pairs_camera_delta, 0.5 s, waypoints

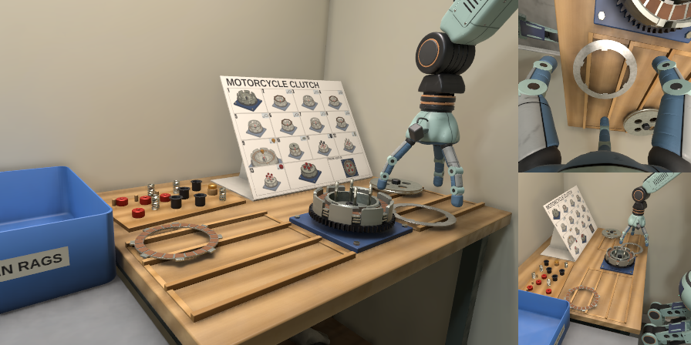R 327 29 730, -4 97 23, -30 -23 93, 142, tips 0 -80 147, 69 40 147, -69 40 146. Base. Camera 258, 4 -97 -24

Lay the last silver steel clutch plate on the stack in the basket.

position x=-2 y=+50 z=+14 rotation rx=+0.6 ry=+0.8 rz=+0.3 thumb thumb_x=+0 thumb_y=+0 thumb_z=+0 index index_x=+0 index_y=+0 index_z=+0 middle middle_x=+1 middle_y=+0 middle_z=+0
